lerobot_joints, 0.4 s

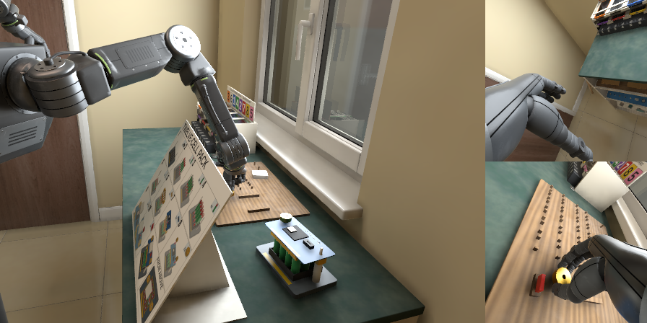R joints 109 20 136 104 -66 -63 -147, 402 -475 24, 0 0 -100, 98 21 0, 20, tips 13 23 104, 20 55 105, 6 57 105, -8 34 54, -18 33 49. L joints -11 129 31 126 98 -57 60, 446 228 348, 0 0 -100, -100 0 0, 81, tips 13 10 103, 18 -89 104, 3 -90 105, -11 -90 102, -24 -88 86. Torso joints 703. Base. Camera -478 -746 500, 90 24 -38, 28 -96 6
{"right_j1.pos": 108.9, "right_j2.pos": 20.0, "right_j3.pos": 136.2, "right_j4.pos": 104.0, "right_j5.pos": -66.2, "right_j6.pos": -62.8, "right_j7.pos": -146.7, "right_grip.pos": 25, "right_thumb_x.pos": 12.8, "right_thumb_y.pos": 22.8, "right_thumb_z.pos": 104.4, "right_index_x.pos": 20.0, "right_index_y.pos": 55.2, "right_index_z.pos": 105.2, "right_middle_x.pos": 5.5, "right_middle_y.pos": 56.6, "right_middle_z.pos": 105.2, "right_ring_x.pos": -8.4, "right_ring_y.pos": 33.9, "right_ring_z.pos": 54.3, "right_little_x.pos": -18.1, "right_little_y.pos": 33.0, "right_little_z.pos": 48.8, "left_j1.pos": -11.0, "left_j2.pos": 129.2, "left_j3.pos": 31.1, "left_j4.pos": 126.3, "left_j5.pos": 98.4, "left_j6.pos": -56.9, "left_j7.pos": 59.6, "left_grip.pos": 100, "left_thumb_x.pos": 12.6, "left_thumb_y.pos": 10.3, "left_thumb_z.pos": 103.3, "left_index_x.pos": 17.8, "left_index_y.pos": -89.1, "left_index_z.pos": 104.2, "left_middle_x.pos": 3.4, "left_middle_y.pos": -89.6, "left_middle_z.pos": 105.2, "left_ring_x.pos": -10.6, "left_ring_y.pos": -90.1, "left_ring_z.pos": 102.1, "left_little_x.pos": -23.7, "left_little_y.pos": -87.9, "left_little_z.pos": 85.7, "t1.pos": 702.8, "forward.pos": 0.0, "left.pos": 0.0, "turn_left.pos": 0.0}

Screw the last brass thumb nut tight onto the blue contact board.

{"right_j1.pos": 109.0, "right_j2.pos": 20.0, "right_j3.pos": 136.2, "right_j4.pos": 104.0, "right_j5.pos": -66.3, "right_j6.pos": -62.8, "right_j7.pos": -146.7, "right_grip.pos": 6, "right_thumb_x.pos": 13.8, "right_thumb_y.pos": 36.6, "right_thumb_z.pos": 100.7, "right_index_x.pos": 19.0, "right_index_y.pos": 48.9, "right_index_z.pos": 104.1, "right_middle_x.pos": 4.6, "right_middle_y.pos": 48.7, "right_middle_z.pos": 102.3, "right_ring_x.pos": -8.4, "right_ring_y.pos": 33.9, "right_ring_z.pos": 51.2, "right_little_x.pos": -16.9, "right_little_y.pos": 33.0, "right_little_z.pos": 46.0, "left_j1.pos": -11.0, "left_j2.pos": 129.2, "left_j3.pos": 31.1, "left_j4.pos": 126.3, "left_j5.pos": 98.4, "left_j6.pos": -56.8, "left_j7.pos": 59.6, "left_grip.pos": 100, "left_thumb_x.pos": 12.6, "left_thumb_y.pos": 10.3, "left_thumb_z.pos": 103.3, "left_index_x.pos": 17.8, "left_index_y.pos": -89.1, "left_index_z.pos": 104.2, "left_middle_x.pos": 3.4, "left_middle_y.pos": -89.6, "left_middle_z.pos": 105.2, "left_ring_x.pos": -10.6, "left_ring_y.pos": -90.1, "left_ring_z.pos": 102.1, "left_little_x.pos": -23.7, "left_little_y.pos": -87.9, "left_little_z.pos": 85.7, "t1.pos": 702.8, "forward.pos": -0.1, "left.pos": 0.0, "turn_left.pos": 0.0}
